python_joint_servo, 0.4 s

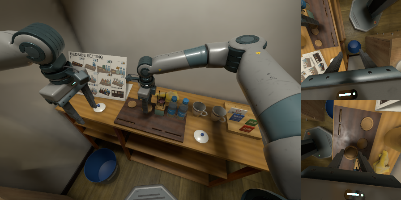R joints 93 17 -105 100 -89 76 13, 565 -17 115, -1 0 -100, 93 -36 -1, 57. L joints 96 50 -79 136 104 -98 156, 421 218 277, 0 0 -100, -93 36 0, 68. Torso joints 727. Base. Camera 135 -4 650, 67 -5 -74, -7 -100 0
right.servo_j([1.631, 0.304, -1.830, 1.753, -1.549, 1.323, 0.235])
right.gripper.move(0.057)
left.servo_j([1.684, 0.873, -1.376, 2.368, 1.823, -1.713, 2.722])
left.gripper.move(0.068)
torso.move(0.727)
base.move(0.000, 0.000, 0.000)

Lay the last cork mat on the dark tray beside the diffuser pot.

right.servo_j([1.526, 0.231, -1.852, 1.476, -1.591, 1.271, 0.052])
right.gripper.move(0.054)
left.servo_j([1.684, 0.873, -1.375, 2.369, 1.824, -1.712, 2.722])
